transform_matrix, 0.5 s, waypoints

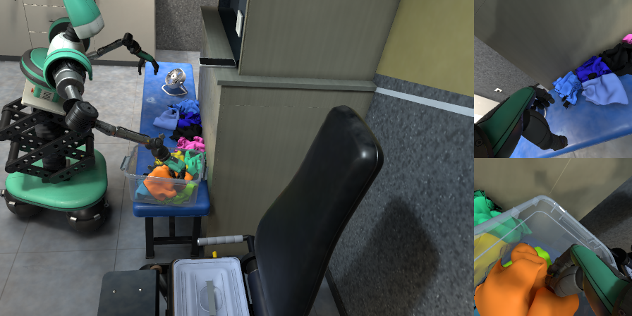R 544 -484 92, 0 0 -100, 95 -33 0, 0, tips 16 37 124, 22 50 126, 4 46 125, -12 47 122, -28 88 110. L 514 304 255, 1 0 -100, -100 2 -1, 72, tips 15 -3 125, 21 -90 125, 4 -90 125, -12 -91 122, -28 -92 108. Base. Camera 248 -1902 1300, 31 75 -59, 95 -30 11
right matrix: 0.326 0.945 0.003 0.544 0.945 -0.326 0.004 -0.484 0.005 0.002 -1.000 0.092; gripper: 0.000; thumb: 0.016 0.037 0.124; index: 0.022 0.050 0.126; middle: 0.004 0.046 0.125; ring: -0.012 0.047 0.122; little: -0.028 0.088 0.110
left matrix: -0.023 -1.000 0.009 0.514 -1.000 0.023 -0.004 0.304 0.003 -0.009 -1.000 0.255; gripper: 0.072; thumb: 0.015 -0.003 0.125; index: 0.021 -0.090 0.125; middle: 0.004 -0.090 0.125; ring: -0.012 -0.091 0.122; little: -0.028 -0.092 0.108
base: 0.000 0.000 0.000

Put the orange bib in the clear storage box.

right matrix: 0.327 0.945 0.005 0.545 0.945 -0.327 0.001 -0.485 0.003 0.004 -1.000 0.093; thumb: 0.020 0.077 0.101; index: 0.017 0.025 0.112; middle: 0.005 0.035 0.119; little: -0.028 0.089 0.110
left matrix: -0.023 -1.000 0.008 0.514 -1.000 0.023 -0.004 0.304 0.004 -0.009 -1.000 0.255; index: 0.021 -0.091 0.126; ring: -0.012 -0.090 0.122; little: -0.027 -0.093 0.108
